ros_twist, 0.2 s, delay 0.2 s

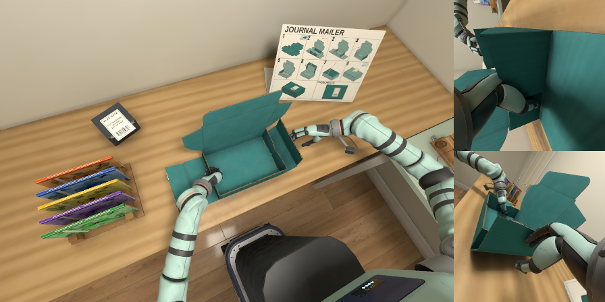R 492 -196 110, 4 37 -93, 58 75 32, 40, tips 13 13 104, 17 65 105, 4 66 105. L 544 140 21, 71 -3 -71, 5 100 1, 0, tips 12 -32 104, 18 -41 105, 7 -41 105. Base. Camera 345 229 774, 30 -22 -93, -41 -91 9

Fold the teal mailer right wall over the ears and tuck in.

right_twist: {linear: {x: 0.020, y: 0.084, z: 0.016}, angular: {x: 0.05, y: -0.30, z: 0.64}}
right_gripper: {position: 0.040}
right_thumb: {thumb_x: 0.000, thumb_y: 0.000, thumb_z: 0.000}
right_index: {index_x: 0.003, index_y: 0.005, index_z: -0.001}
right_middle: {middle_x: 0.000, middle_y: 0.000, middle_z: 0.000}
left_twist: {linear: {x: 0.000, y: 0.000, z: 0.000}, angular: {x: 0.00, y: 0.00, z: 0.00}}
left_gripper: {position: 0.000}
left_thumb: {thumb_x: 0.000, thumb_y: 0.000, thumb_z: 0.000}
left_index: {index_x: 0.000, index_y: 0.000, index_z: 0.000}
left_middle: {middle_x: 0.000, middle_y: 0.000, middle_z: 0.000}
cmd_vel: {linear: {x: 0.000, y: 0.000}, angular: {z: 0.00}}
